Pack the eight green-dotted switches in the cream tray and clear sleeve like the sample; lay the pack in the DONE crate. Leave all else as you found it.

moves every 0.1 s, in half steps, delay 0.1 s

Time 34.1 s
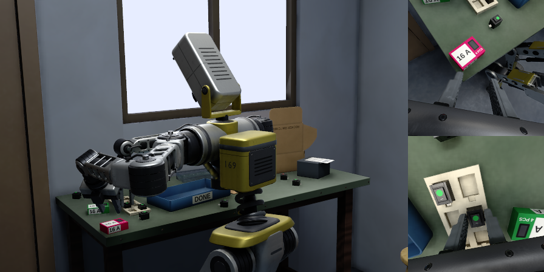C509 R426631686500600500415500447029e487576724 L425615617513582555597501475044e463568531

R535426539505522497500 L500478599492522512500
R557426562507534498500 L509482618491528516500
R572436578510542498500 L518486624491532516500
R578446586513548498500 L529490623491536516500
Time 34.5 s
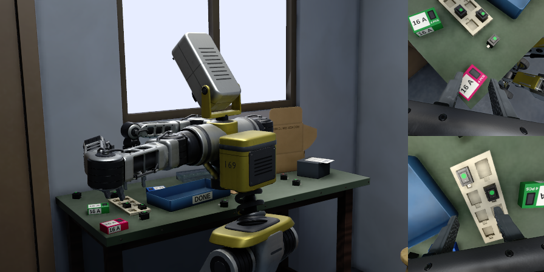C509 R434618696501600504407502463060e492569732 L426611638514587548591508459044e440567539

R581454589513552498500e573454565 L541492620489538515500
R586460590513552498500e580448561 L554496613488540516500e380490667
R587464591513552501500e588444555 L565498607489542515500
R586466593514552502500e592452547 L578500599491544513500
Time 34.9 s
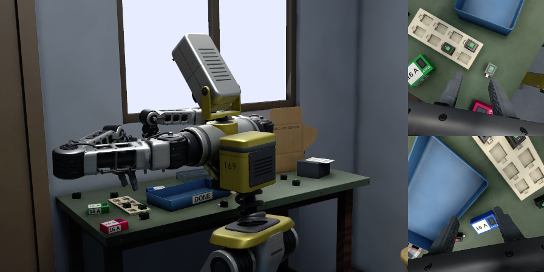C509 R454607718504599514400504505060e513557749 L438610666516593534571513431044e405565579

R584470592514552502500e591454536 L589504590489546512500
R584470592514552502500e597460530 L598506580489546512500
R586470593514552505500e596474524 L609508568489544509500
R587472591516550506500e597488520 L615512557492544506500
